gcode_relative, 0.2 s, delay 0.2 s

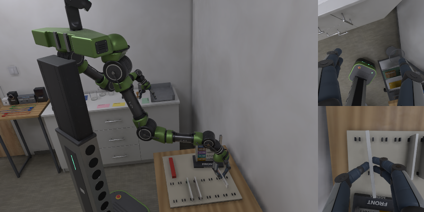R 323 -708 895, -20 -20 -96, -78 63 3, 3, tips 0 -10 145, 12 9 146, -12 9 146. L 715 221 972, 7 0 -100, 39 -92 3, 126, tips 0 75 145, 12 -74 147, -12 -74 147. Base. Camera -591 -1088 1870, 65 59 -47, 64 -76 -6

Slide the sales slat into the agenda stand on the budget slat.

T1 G91 G1 X20.4 Y25.7 Z34.8 A-3.1 B-2.0 C12.6 S0.0
T2 G91 G1 X-0.2 Y0.3 Z0.1
